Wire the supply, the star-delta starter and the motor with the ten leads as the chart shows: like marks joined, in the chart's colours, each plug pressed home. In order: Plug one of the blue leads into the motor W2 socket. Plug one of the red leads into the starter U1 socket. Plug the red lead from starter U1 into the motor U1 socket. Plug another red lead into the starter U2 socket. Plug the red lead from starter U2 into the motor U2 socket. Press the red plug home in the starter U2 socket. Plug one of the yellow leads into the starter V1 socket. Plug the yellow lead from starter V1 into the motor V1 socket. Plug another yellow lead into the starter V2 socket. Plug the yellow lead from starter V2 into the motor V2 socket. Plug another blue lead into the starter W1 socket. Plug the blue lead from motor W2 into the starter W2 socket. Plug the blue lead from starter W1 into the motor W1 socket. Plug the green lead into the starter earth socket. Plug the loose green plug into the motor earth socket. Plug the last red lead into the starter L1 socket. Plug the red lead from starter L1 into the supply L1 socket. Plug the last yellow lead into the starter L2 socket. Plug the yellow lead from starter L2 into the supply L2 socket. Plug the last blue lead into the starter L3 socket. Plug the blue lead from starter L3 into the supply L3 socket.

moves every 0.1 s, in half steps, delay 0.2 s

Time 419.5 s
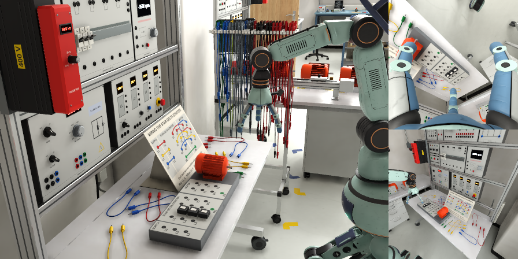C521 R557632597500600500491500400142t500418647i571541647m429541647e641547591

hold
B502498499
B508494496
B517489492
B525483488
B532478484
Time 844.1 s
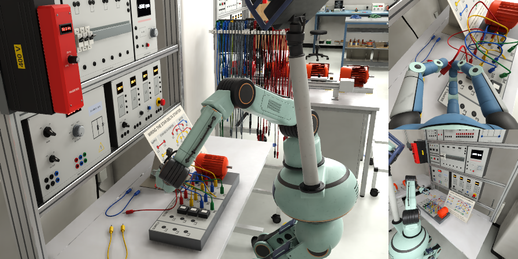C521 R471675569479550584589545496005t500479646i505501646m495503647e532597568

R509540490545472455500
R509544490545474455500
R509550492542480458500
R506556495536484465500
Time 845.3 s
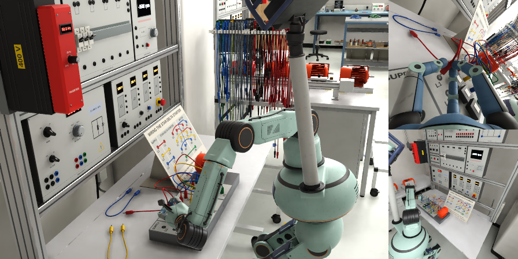C521 R474696566467514593592481535006t500479646i505501646m495503647e531625556

R507510512
R505510512
R502508507
R501508504
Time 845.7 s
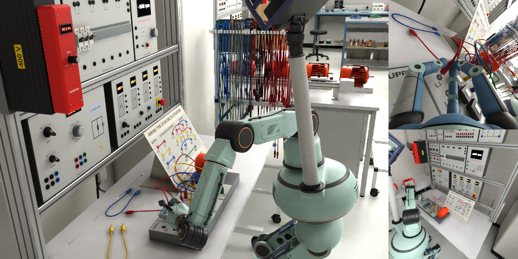C521 R474697567467514593592481535006t500479646i505501646m495503647e530625557

hold
R501504502
R502504501
hold
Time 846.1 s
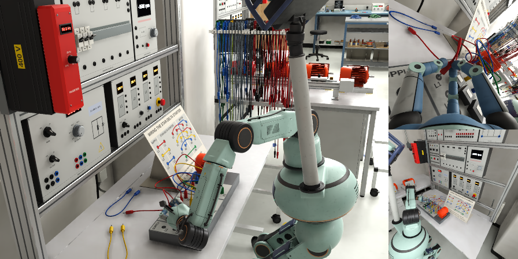C521 R474698569467514593592481535006t500479646i505501646m495503647e530626557

hold
hold
hold
hold
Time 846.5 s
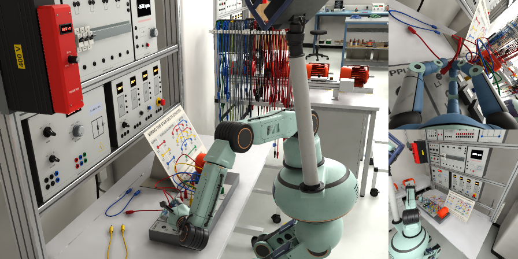C521 R475699569467514593592481535006t500479646i505501646m495503647e530626557

hold
R500502500
R499504502
hold
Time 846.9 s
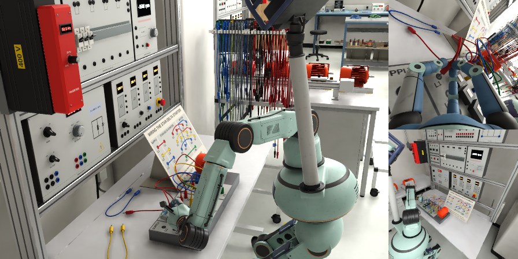C521 R475699569467514593592481535006t500479646i505501646m495503647e530626557

R500502500
hold
hold
hold
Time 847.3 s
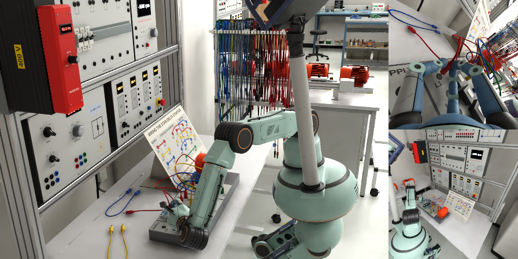C521 R475699569467514593592481535006t500479646i505501647m495503647e530626557

hold
hold
hold
R502502499496500499500t500516493i478489484m522488483
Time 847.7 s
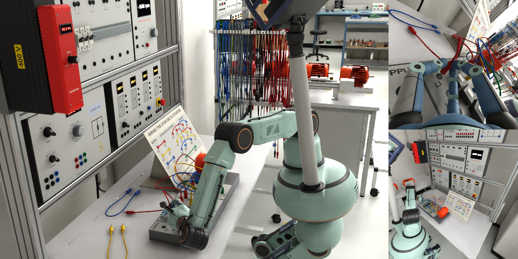C521 R475699569467514593592481535006t500479646i506501647m495503647e530626557

R504504495490500497500i477489483m523487482
R504504493488500497500t500519491i474487480m526485479
R504506495488500497500t500521489i471485476m528484476
R502506499485500494500t500523487i469484472m530483472
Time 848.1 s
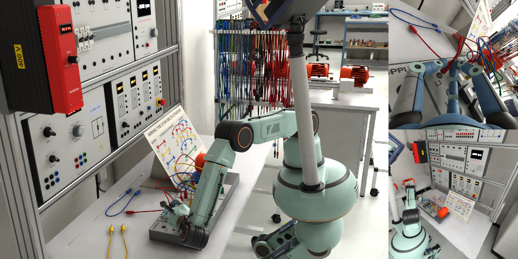C521 R475700568467519593591481536005t500479646i506501647m495503647e530624557

R500506500481500492500
R500502500487500496500
hold
Ri469484473
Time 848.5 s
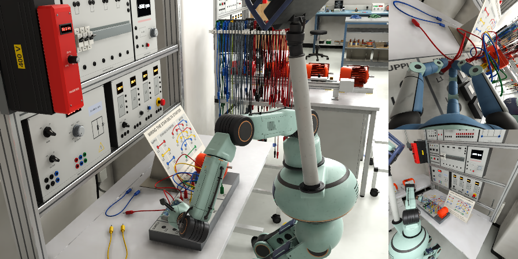C521 R475701568468530590591482538004t500480645i505501646m496502646e530618559

hold
R500502500t500526485i466483468m533482468
Rt500528484i465482465m534481465
R500504500499500498500t500528483i464481464m535480464
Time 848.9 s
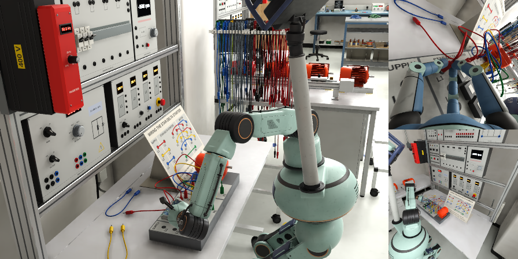C521 R476701568468531590591482538004t500480645i505501646m496502646e530618559

R500508500493500496500
R499512502487500494500
R499518502489500495500
R499522502
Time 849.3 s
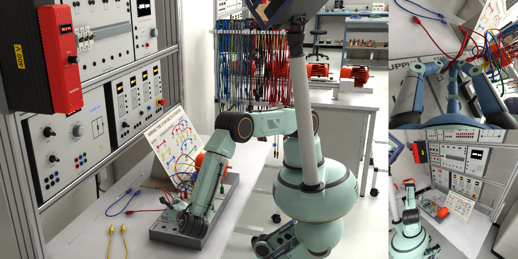C521 R476701568468534589590483539004t500481645i506501646m496502646e530616560

hold
R499512504
Rt500527484
hold
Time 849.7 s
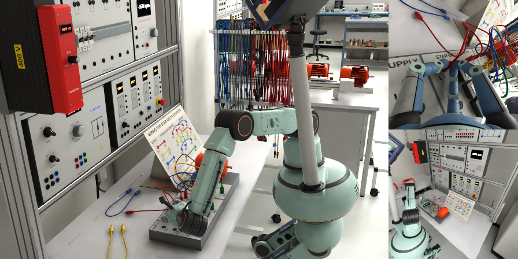C521 R476703568469537588590483539004t500481645i506501647m497503646e530616560

hold
R499506504
R499500504
hold
hold
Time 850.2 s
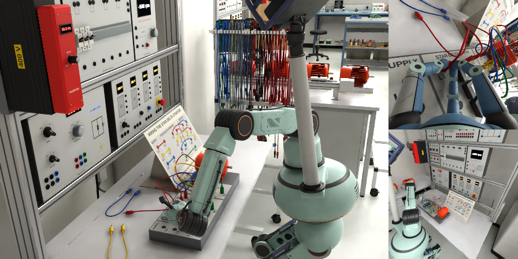C521 R476703568469537587590483540004t500481645i506501646m496502646e530616560

Rt500510494i478489483m521488482
Rt500484499i501503500m495503500
Rt500486498
Rt500486498
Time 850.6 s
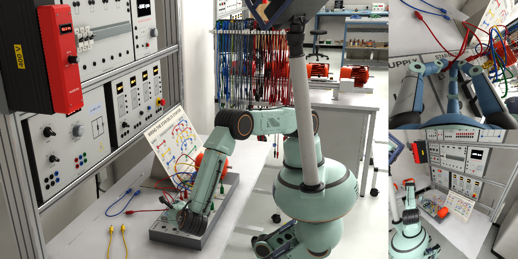C521 R476703568469537587590482540005t500480645i506501646m496502646e530615560

Rt500492501
Rt500500502i500501500
Rt500503502
Rt500505501
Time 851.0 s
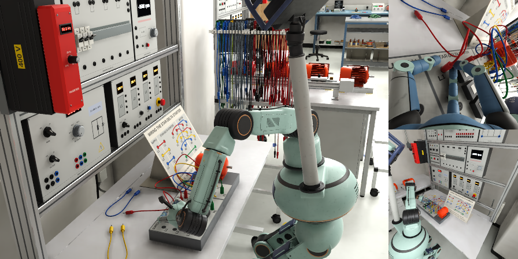C521 R475703568469538587590482540021t500464643i507504647m491505646e530616560

Rt500503501i500499500
hold
hold
hold
R505492491
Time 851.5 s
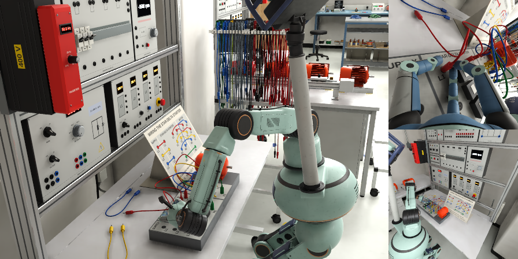C521 R475703568469538587590482540017t500469646i507504647m491505646e530616560

R510482482
R511466476t500499500
R510454472t500498501
R512442468
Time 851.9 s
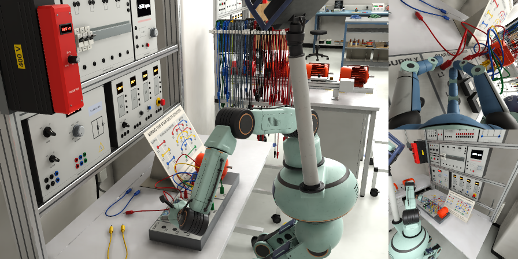C521 R477700566469537587590482540017t500469646i507504647m491505646e531614559

R510434467
R510432467t500499500
R511436470
R507460483
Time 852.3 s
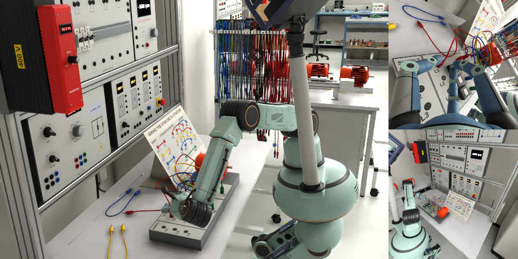C521 R479687559469538587590482540018t500467647i507504647m491505646e535607558

R502488494
hold
hold
hold
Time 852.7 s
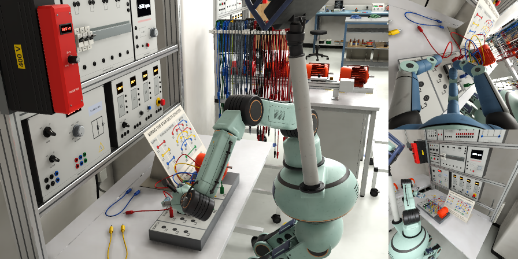C521 R480680556469538587590482540019t500466646i507504647m491505646e538603558

B499503500
B498508500
B498515500
B497520500
B497525500
